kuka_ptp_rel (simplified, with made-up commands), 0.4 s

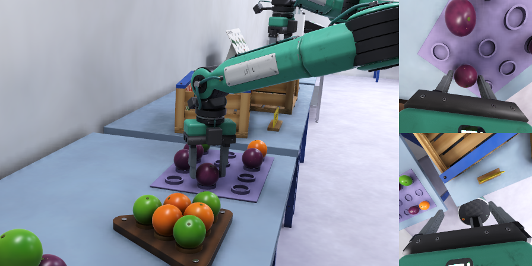R joints 93 10 -82 86 -88 99 -103, 576 52 265, 0 0 -100, 0 -100 0, 110. L joints 83 75 -103 89 89 -70 -32, 540 568 42, 0 -1 -100, -72 -70 0, 60. Torso joints 684. Camera 70 1473 415, 46 -85 -27, -87 -49 4

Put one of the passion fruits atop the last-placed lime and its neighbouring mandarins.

R: PTP_REL {A1 -0.01, A2 -0.03, A3 -0.01, A4 -0.07, A5 0.00, A6 0.00, A7 -0.04}
L: PTP_REL {A1 -0.41, A2 -0.26, A3 -0.03, A4 -0.35, A5 -0.04, A6 0.42, A7 -0.10}
L: GRIP(54.6)
